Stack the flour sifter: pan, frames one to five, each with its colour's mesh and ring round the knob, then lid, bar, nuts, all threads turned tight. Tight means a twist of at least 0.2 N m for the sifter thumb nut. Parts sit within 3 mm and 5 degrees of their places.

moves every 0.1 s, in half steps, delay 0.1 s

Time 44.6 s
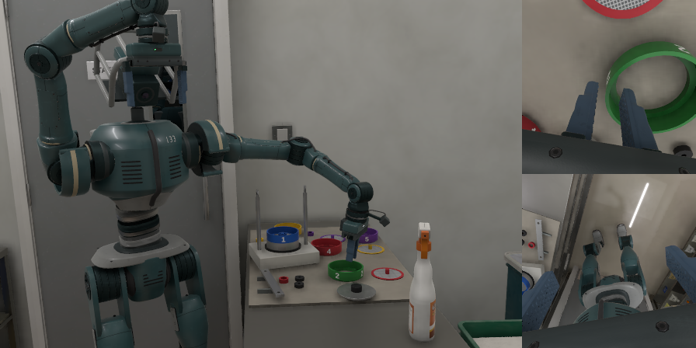C510 R441514527499600501417500445110e374483550 L565644621488599506451500413023e528562674

L500524502
L500514500
hold
L500502500
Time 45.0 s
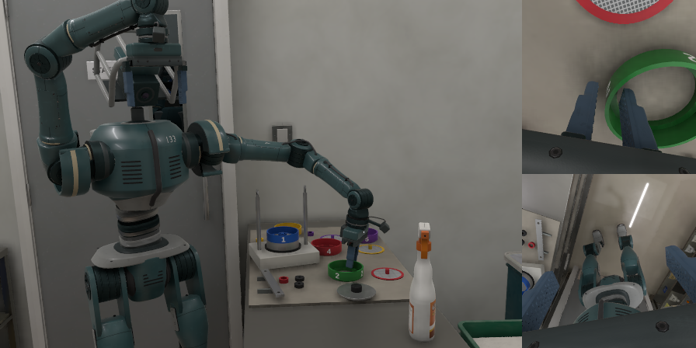C510 R441514527499600501417500445110e374483550 L565646621488599506451500413023e529563673

L500500500500500500477
hold
hold
hold
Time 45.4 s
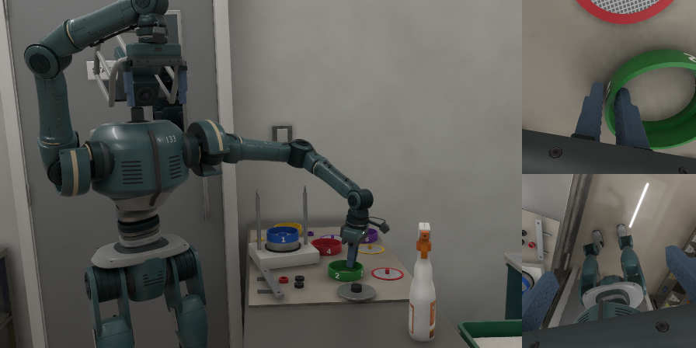C510 R441514527499600501417500445110e374483550 L565646621488599506451500413004e529563673

hold
hold
hold
hold
L498480500
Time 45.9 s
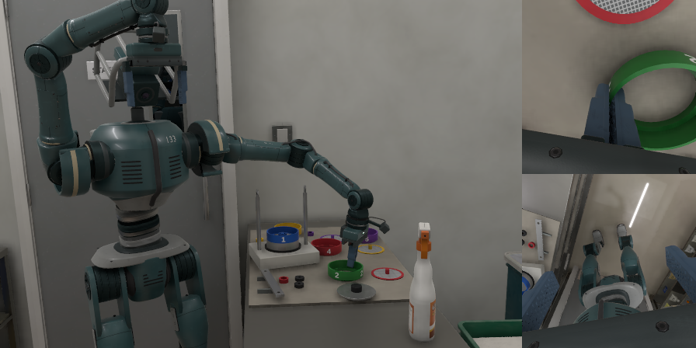C510 R441514527499600501417500445110e374483550 L564646621488599507451500413003e529563673

L493460503500504500500
L479440510500520500500
L461432518500538500500
L452432522500546500500
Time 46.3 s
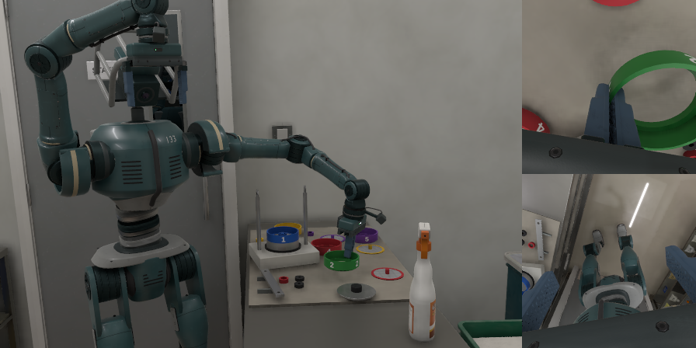C510 R441514527499600501417500445110e374483550 L559633624491599509435500424003e527558679

L448438523502550502500
L448440523502550502500
L447440525500552502500
L445450527500550502500
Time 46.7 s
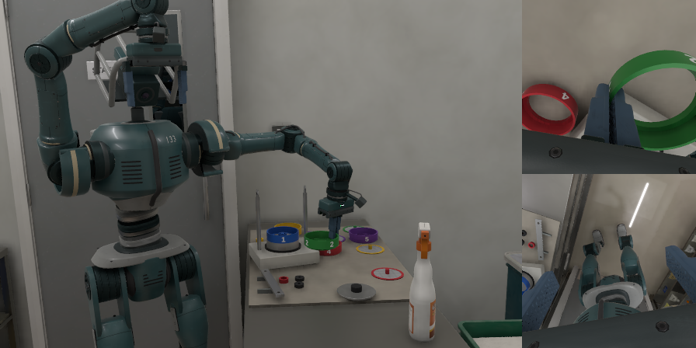C510 R441514527499600501417500445110e374483550 L547620629494599512411501454003e521551689

L441462528500550500500e468476542
L440476532500550500500
L441486536500550502500
L442494543502552502500
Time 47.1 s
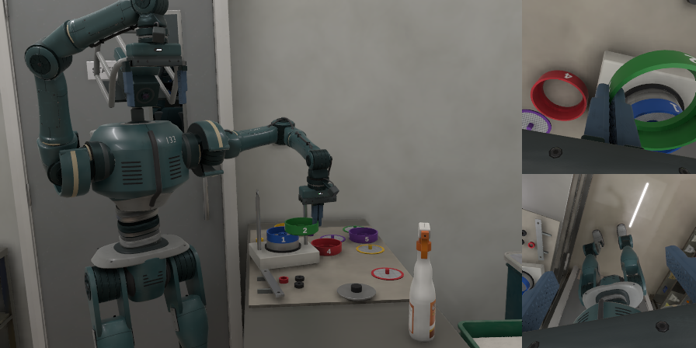C510 R441514527499600501417500445110e374483550 L536616636499599513401501486003e514545698

L446500541502550500500
L454506541500544500500
L463512537500538502500
L478514524500524502500
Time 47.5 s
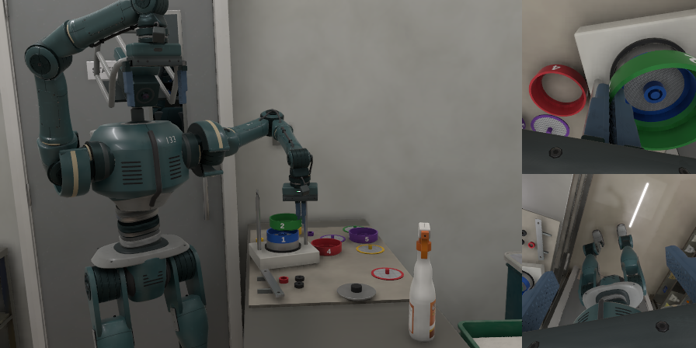C510 R441514527499600501417500445110e374483550 L526617644504599513402501519003e504538705

L490514510500512502500e493500505
L497510503e500506502
hold
hold
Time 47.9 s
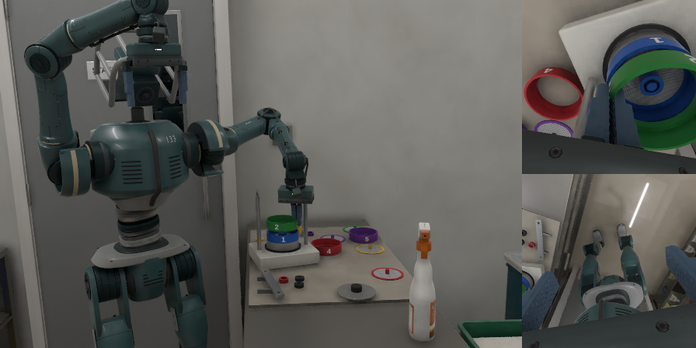C510 R441514527499600501417500445110e374483550 L525619646504599513403500525003e503538706

hold
L500504500
L500510500
L500514500
L500514500
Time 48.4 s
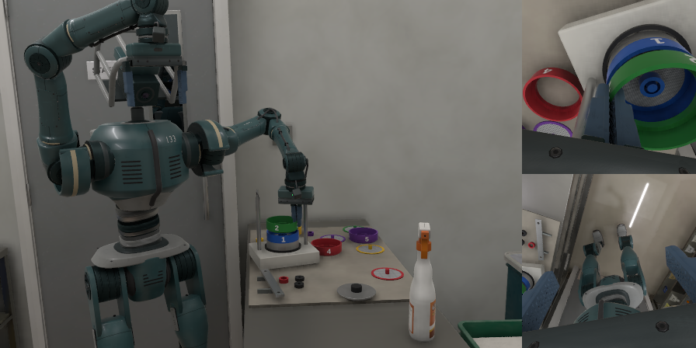C510 R441514527499600501417500445110e374483550 L525620646503599513403500524003e504538705

L500510500
L500506500
hold
L500502500500500498515
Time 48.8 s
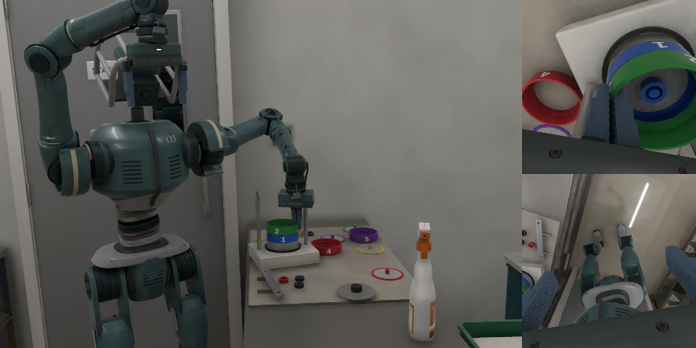C510 R441514527499600501417500445110e374483550 L525622646503599513403500524003e505538705

L500502500
hold
hold
hold
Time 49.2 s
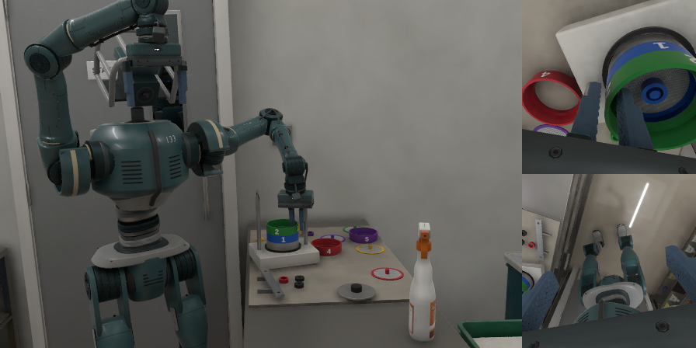C510 R441514527499600501417500445110e374483550 L525623646504599513403501524018e505538705

hold
L500480502
L497456503
L484430515502492500500
L473420531504484501500e446484531
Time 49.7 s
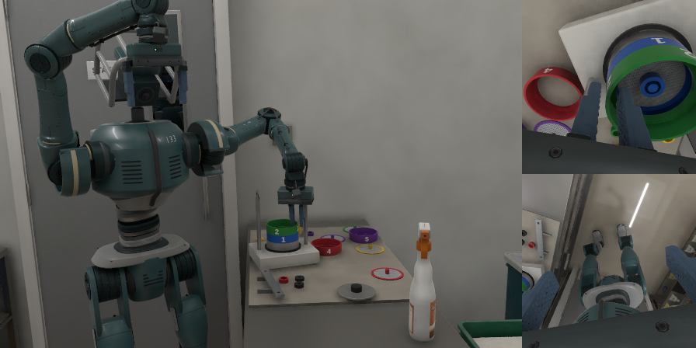C510 R441514527499600501417500445110e374483550 L523614647504599514403501522018e500536708

L479430557506484499500e426480539
L495452581508488500500
L520478594508500500500
L543500593506512499500
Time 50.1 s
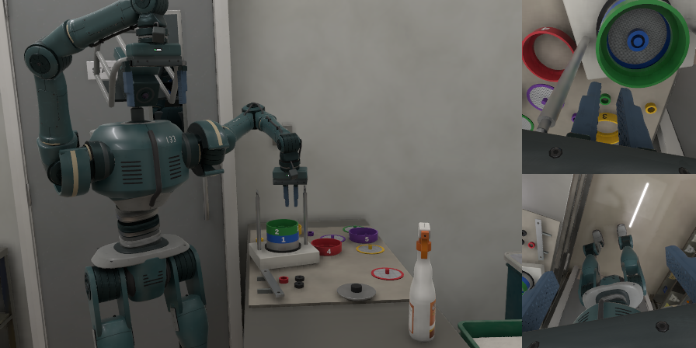C510 R441514527499600501417500445110e374483550 L521603660503598518401500514018e484531715

L558514590506518499500e463494512
L565520586504522499500e478502507
L567524580504524499500e490508506
L567528578505524497500
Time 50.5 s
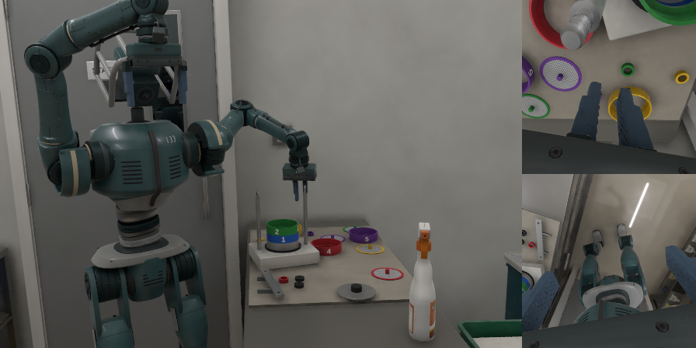C510 R441514527499600501417500445110e374483550 L535607681507598521405500530018e478531717

L572532573505524497500
L575536571507524497500
L575538568507524497500
L574540563505524495500e532524495
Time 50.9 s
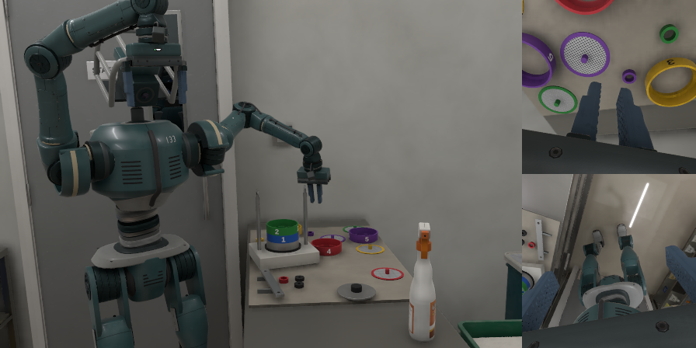C510 R441514527499600501417500445110e374483550 L551615697512597523411500546018e483533716

L577542562505524495500e536532494
L577542560505522497500
L579542560505522497500
L579540560503524495500
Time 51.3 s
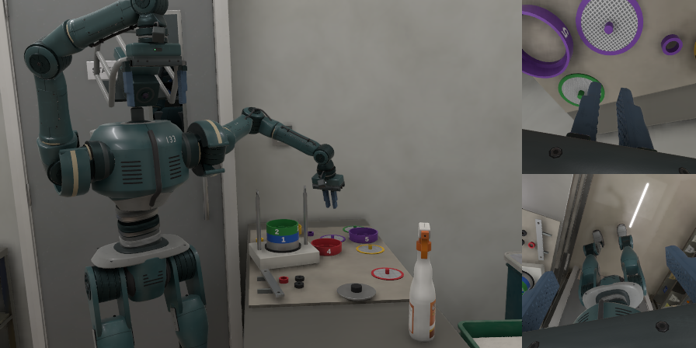C510 R441514527499600501417500445110e374483550 L565622709517596524419500559018e492539714

L577540562503524495500
L575542561503522495500
L568544556503520497500
L556542543503516497512
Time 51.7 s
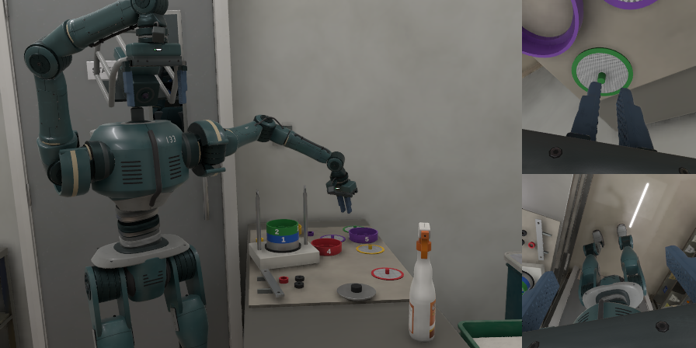C510 R441514527499600501417500445110e374483550 L581632723524595523430500571018e502548709

L536532524503510497500
L516522510
L506512501
hold
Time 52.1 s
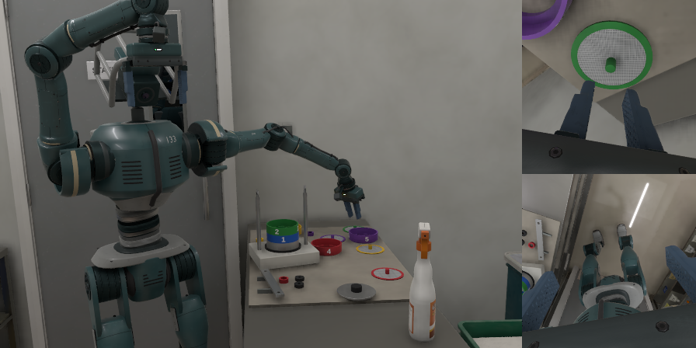C510 R441514527499600501417500445110e374483550 L587638728526594522435500576030e507552705

hold
hold
hold
hold
L500516500
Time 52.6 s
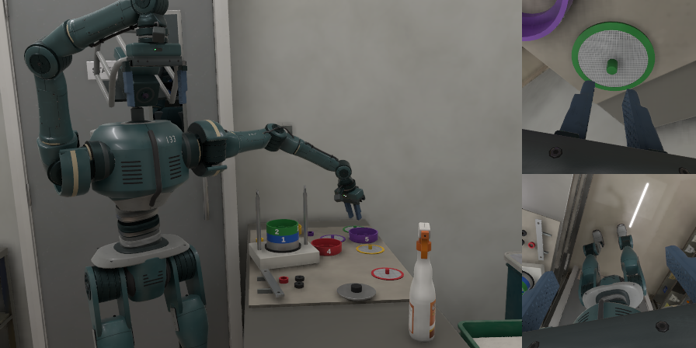C510 R441514527499600501417500445110e374483550 L587638728526594522434500576030e507552705

L500534500
L502540500
L502538500
L500528500
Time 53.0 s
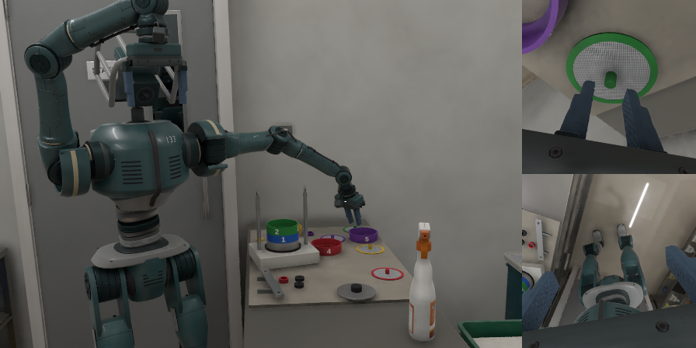C510 R441514527499600501417500445110e374483550 L587646728526594522434500575030e510556702

L500516498
L500506500
hold
hold
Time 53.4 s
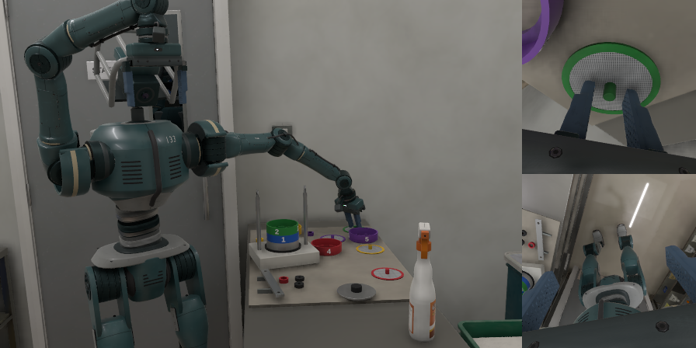C510 R441514527499600501417500445110e374483550 L588648728526594522434500575030e511557701

L500500500500502500479
hold
hold
hold
hold
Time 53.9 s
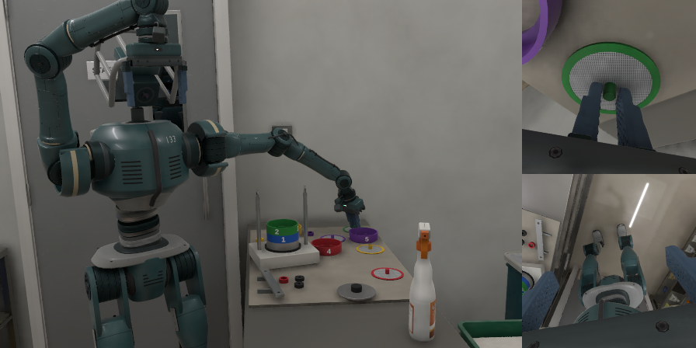C510 R441514527499600501417500445110e374483550 L588648728526594522435500576011e511557701

hold
L500500500500500500497
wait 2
L497482497500498500500
L491460494500496502500e472482525
Re500500500 L473438482500490502500e455468539
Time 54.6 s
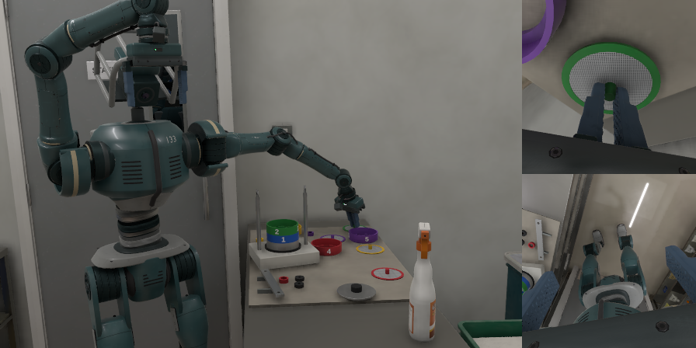C510 R441514527499600501417500445110e374483550 L586642727525594522433500575011e508555704

L456426466500484500500
L445426453500478498500
L436434445500476500500
L431444440500474500500
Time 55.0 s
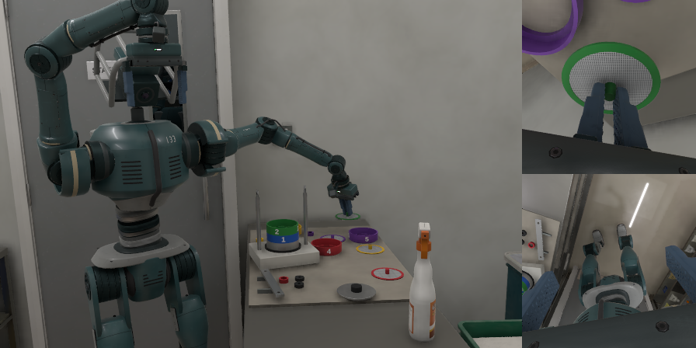C510 R441514527499600501417500445110e374483550 L576628718523594526424500565011e497543712

L430448438498474500500e455464519
L428452437498474502500e458470515
L427454439500472502500e465474511
L428454437500472502500
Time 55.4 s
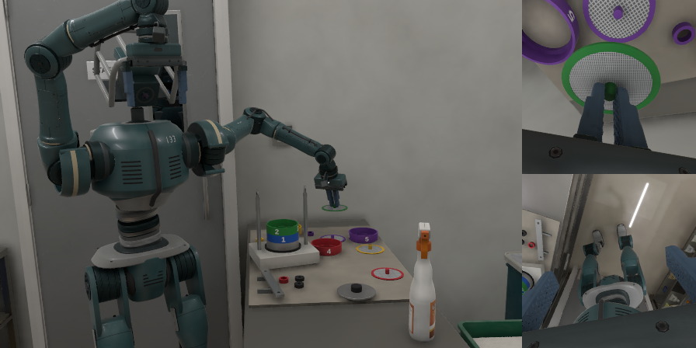C510 R441514527499600501417500445110e374483550 L559616703517594531412501547011e487536715

L426454437498472502500
L424454436498472502500
L425454439500470502500e481486502
L425454439499468504500e485490503
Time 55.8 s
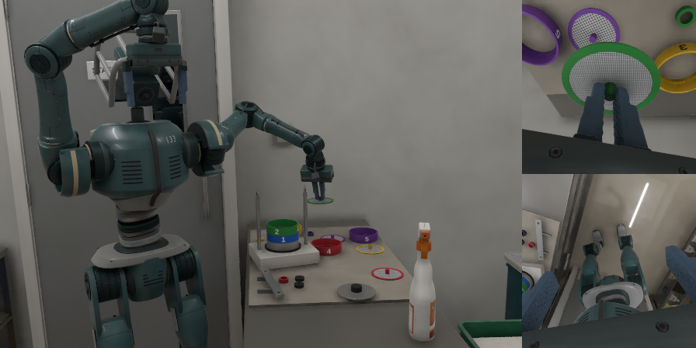C510 R441514527499600501417500445110e374483550 L543605690511594534404501527011e482531716

L423454440497466503500e487492501
L423454442498464502500e492490498
L423456440500462502500e500492498
L424466436499462504500e513496495
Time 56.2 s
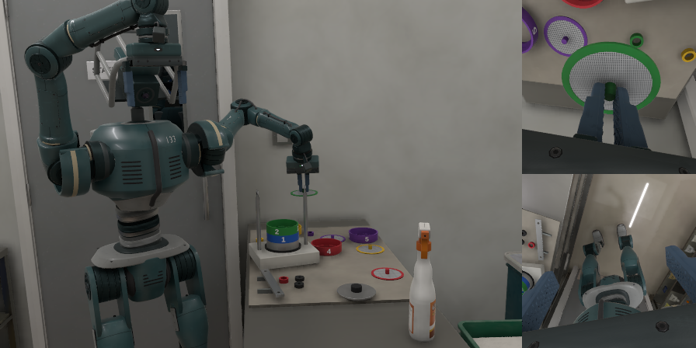C510 R441514527499600500417500445110e374483550 L529596679503594535400502505011e480529716

L425480429497462503500e526502491
L435502420498466502500
L445524414500472502500
L461550416499478504500
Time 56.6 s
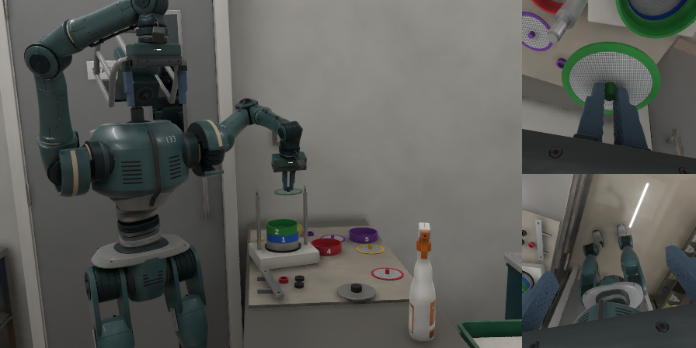C510 R441514527499600500417500445110e374483550 L515596661494594534402502479011e489529712

L474568423497486503500
L484576441498492502500
L492572461
L496552481
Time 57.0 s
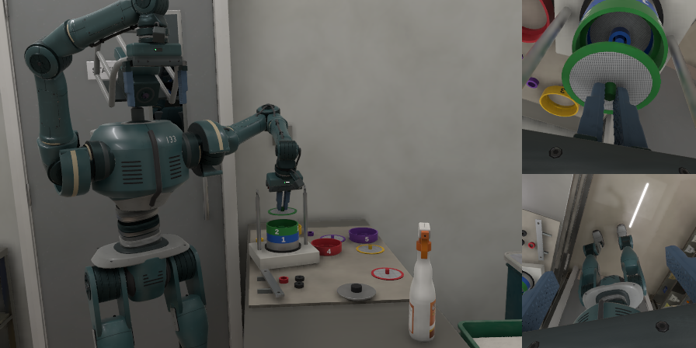C510 R441514527499600500417500445110e374483550 L512612650492594533404501474011e507536703

L499530494
L500512498498498500500
hold
hold
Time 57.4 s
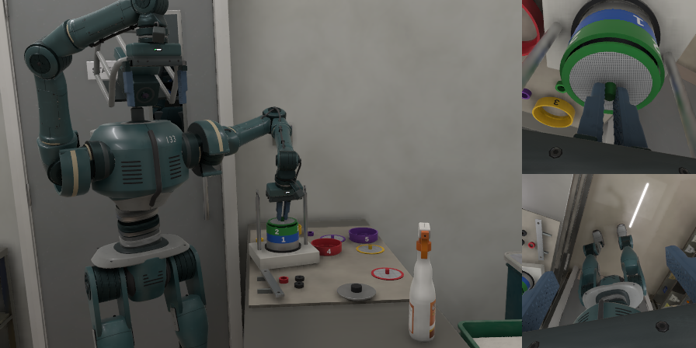C510 R441514527499600501417500445110e374483550 L512614649492594532404501473011e508537701

L500502502
L500504502
L500506500
L500506500
L500508500
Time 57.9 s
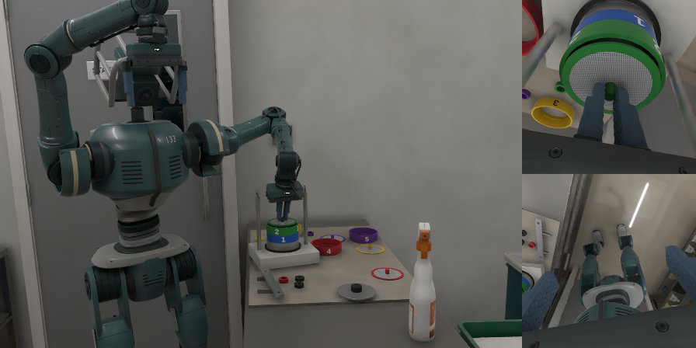C510 R441514527499600501417500445110e374483550 L512615649492594532404501473011e509537701

L500510500
L500518500
L500524500
L500524500
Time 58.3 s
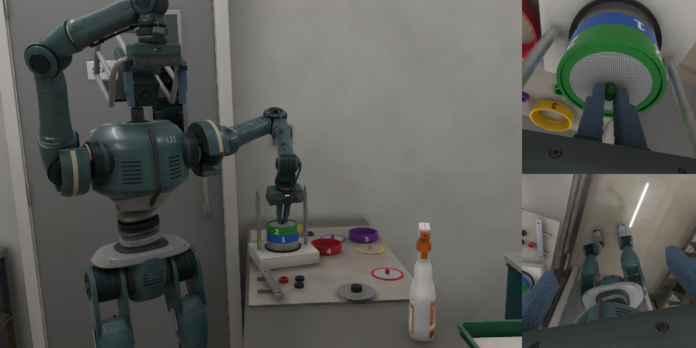C510 R441514527499600501417500445110e374483550 L512618650492594532404501473011e510537700

L500518500
L500510500
L500504500
hold
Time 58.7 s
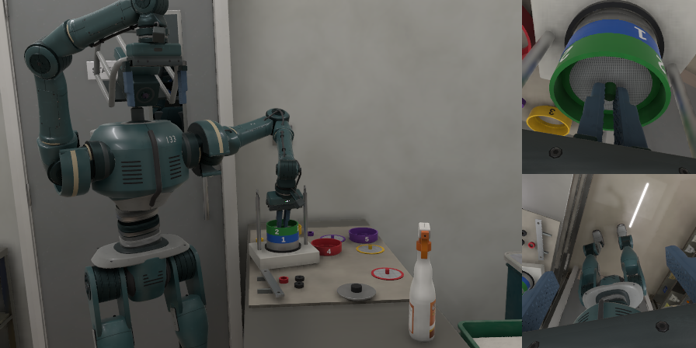C510 R441514527499600501417500445110e374483550 L512622650492594533404501473011e511538699

hold
L500502500500500500514
hold
hold
hold
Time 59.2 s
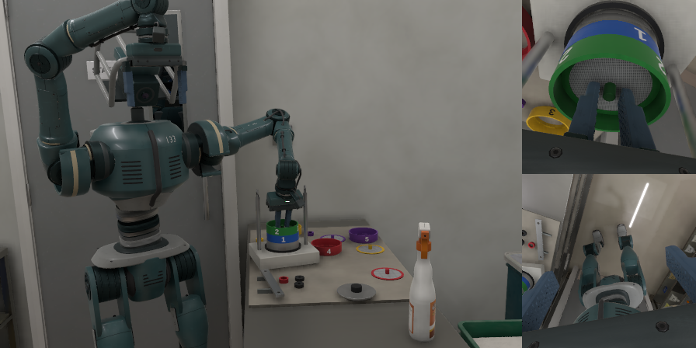C510 R441514527499600501417500445110e374483550 L512622650492594533404501473025e511538699

hold
hold
L500478500e490502510
L500454502500498500500
L499426512496492499500
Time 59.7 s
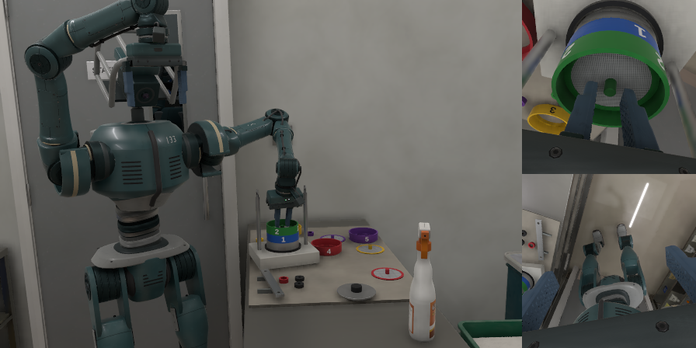C510 R441514527499600501417500445110e374484550 L512615650491594532404501472025e509538701

L500412527492486498500
L511428554489480495500
L524458577485476495500e381466556
L537498586485478495500e396482543
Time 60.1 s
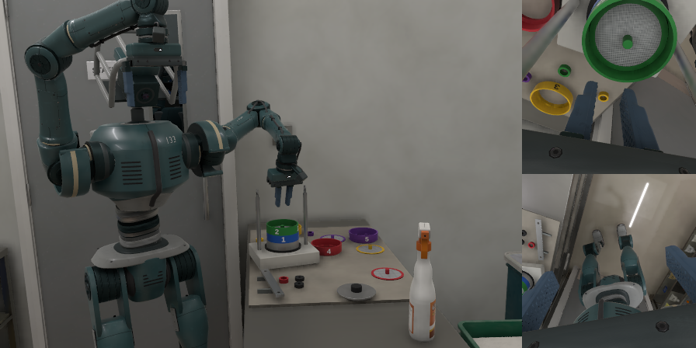C510 R441514527499600501417500445110e374483550 L514603660490597523409501459025e488529713

L547526586487482495500e424496529
L554546579489486494500e455504517
L556556570488488491500e477516511
L559560558488488491500e499520506
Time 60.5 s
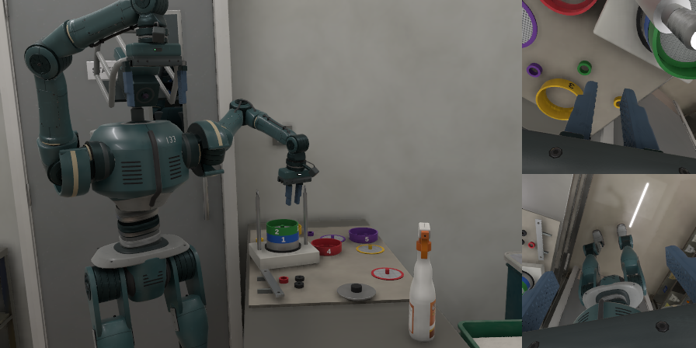C510 R441514527499600501417500445110e374483550 L527613679493599511415500448025e477530717

L563564550490486492500e513528505
L565566549490488492500e522536503
L563564549490488492518e520536502
L554560542492490492500
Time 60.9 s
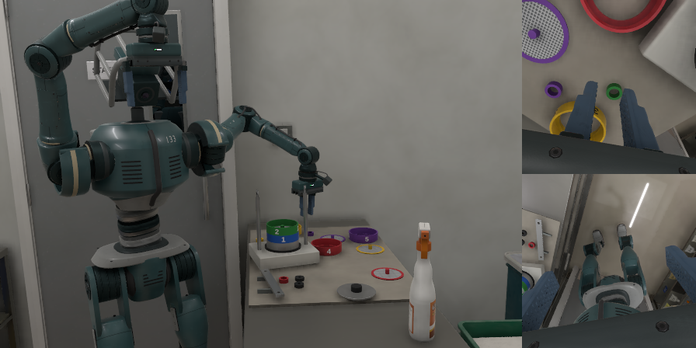C510 R441514527499600501417500445110e374483550 L540627690498600502420499440036e481537718

L542556534495492493500
L524542520497494495500
L510526508
L502512502
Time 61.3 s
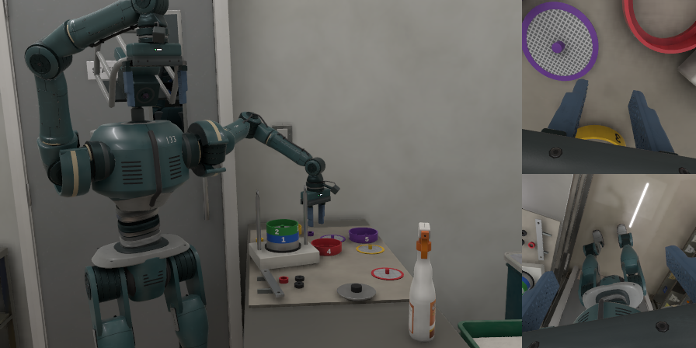C510 R441514527499600501417500445110e374483550 L545635693500600500422500437043e484542717

hold
L500500500
hold
B500499501
B506496508
B516489522
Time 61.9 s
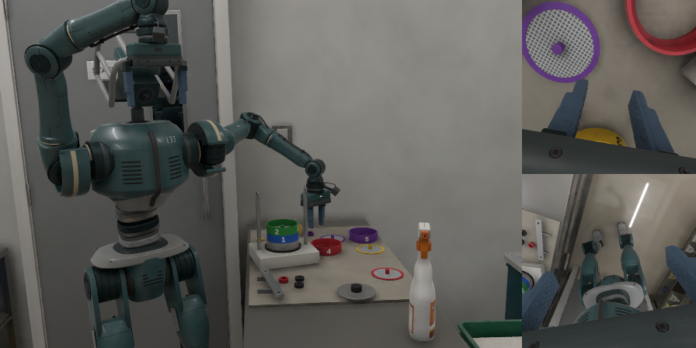C510 R441514527499600500417500444110e374483549 L544635694501600500422500437043e484542717

B527481537
B536475549
B542472555
B544471557
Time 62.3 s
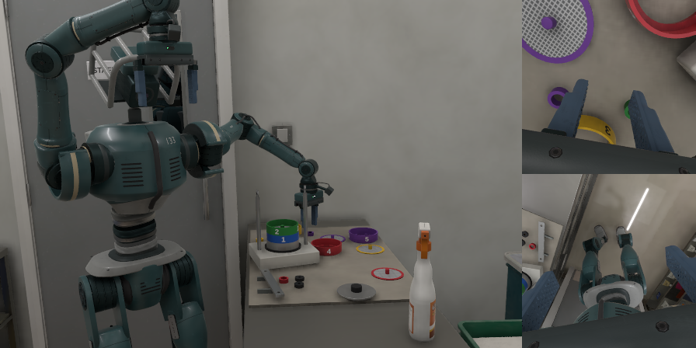C510 R454514516499600500425500433110e385483529 L534635695501600500432500427043e471542710

B540473553
B534477546
B524483533
B513491518
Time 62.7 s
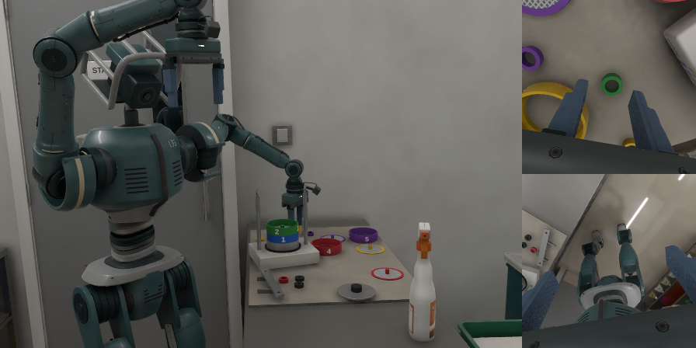C510 R469514505499600501435500424110e398483509 L523635694501600500442500418043e459542700

hold
hold
hold
hold
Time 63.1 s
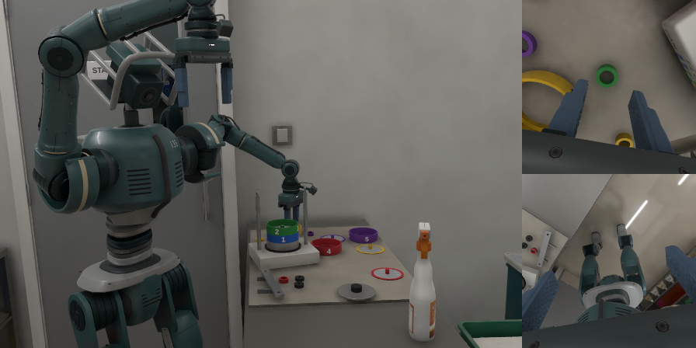C510 R470514506499600500436500423110e399483508 L523635694501600500443500418043e458542700

hold
hold
hold
L497508503
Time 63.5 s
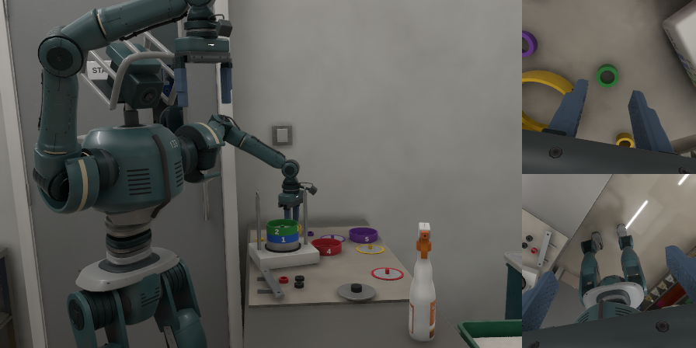C510 R470514506499600500436500423110e399483508 L523635694501600500443500418043e458542700

L497518505500498500500
L497534503
L500546502
L500548500
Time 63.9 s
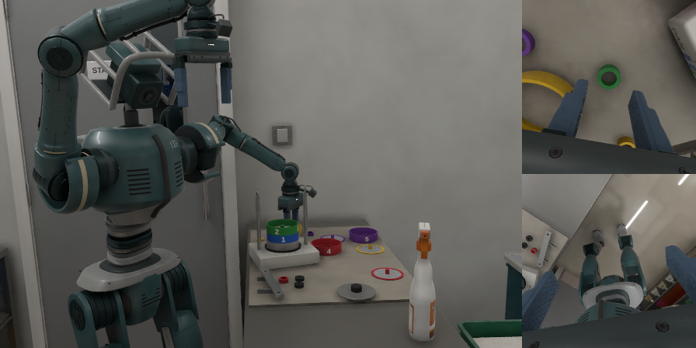C510 R470514505499600500436500423110e399483508 L522642695500600500444500417043e461544700

L500544500
L500532500
L500520500
hold
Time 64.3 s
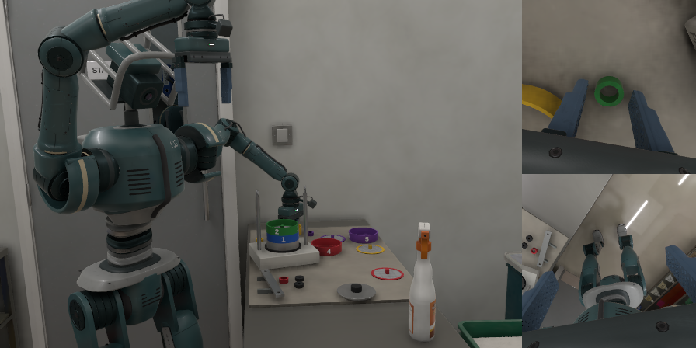C510 R470514505499600500436500423110e399483508 L522649695500600500444500417043e464546700

L500502500
hold
L500500500500500500481
hold
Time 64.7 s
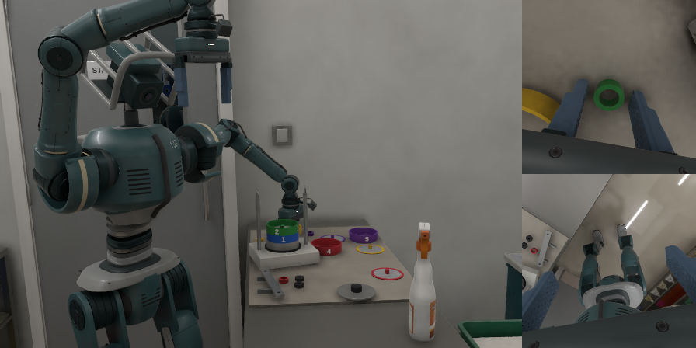C510 R470514505499600500436500423110e399483508 L522649695501600500444500417038e464546700

hold
hold
hold
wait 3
L500482500
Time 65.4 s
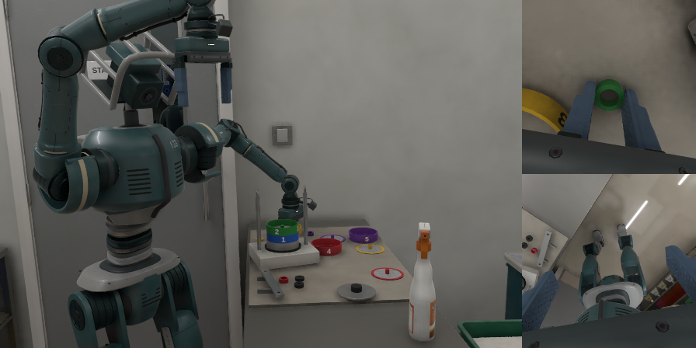C510 R470514505499600500436500423110e399483508 L522649695501600500444500417027e464546700

L499460496
L494438478e469478501
L490424461e463474500
L489418448e464468498
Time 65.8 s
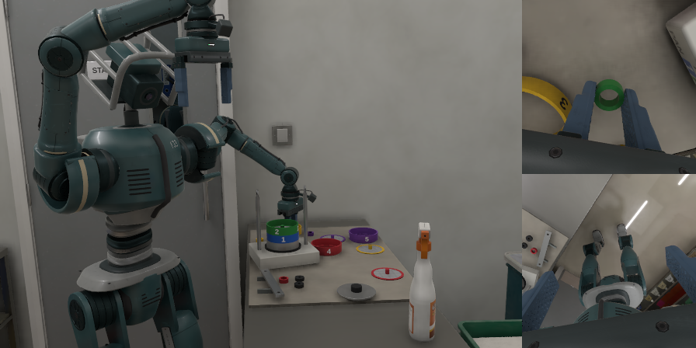C510 R470514506499600500436500423110e399483508 L521637691501600500444501417027e458541700

L488420444e468468497
L486422440e474476496
L486426440
L484436431
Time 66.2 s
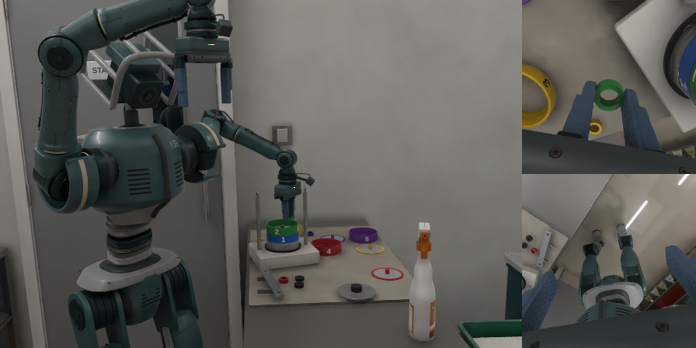C510 R470514505499600500436500423110e399483508 L518618676501600500444501417027e452536699

L483450420
L483470410
L483488408
L483504417e534510501
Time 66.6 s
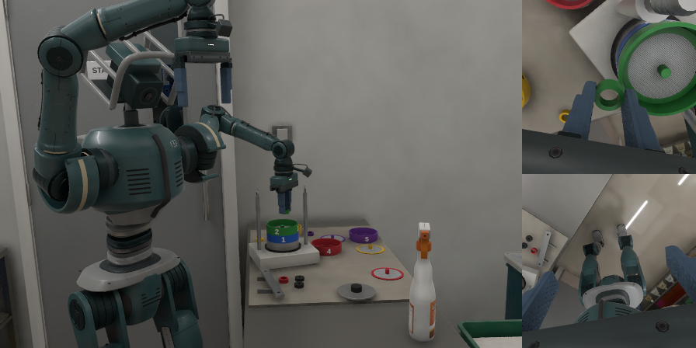C510 R470514505499600500436500423110e399483508 L514613660501600501444501417027e455533698

L483512429
L489516455
L496516481
L499510494
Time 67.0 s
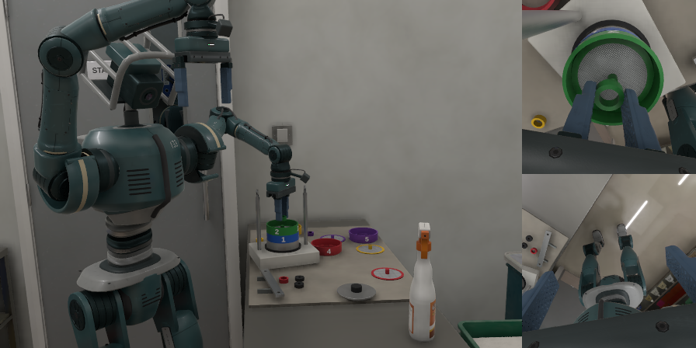C510 R470514505499600500436500423110e399483508 L512616649501600500444500417027e461535698

hold
hold
L500506500
L500510500
L500516502
